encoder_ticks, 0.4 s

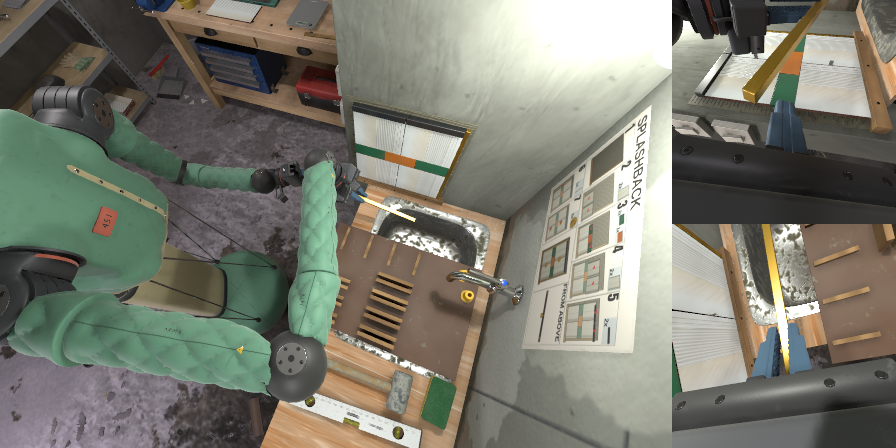R joints 87 21 -103 105 51 -85 -56, 779 51 186, 52 -15 -84, -50 -85 -16, 11. L joints -9 18 -19 129 -49 -27 137, 656 171 194, 98 -6 17, 18 16 -97, 0. Torso joints 867. Base. Camera 735 -379 1053, -5 38 -93, 99 -12 -10
3035,2286,880,3245,2629,1077,1406,11,1944,2251,1834,3513,1485,1745,3611,0,867,0,0,2048

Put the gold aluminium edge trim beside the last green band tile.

2997,2342,966,3250,2711,1184,1407,0,1944,2251,1835,3513,1485,1745,3612,0,867,0,0,2048
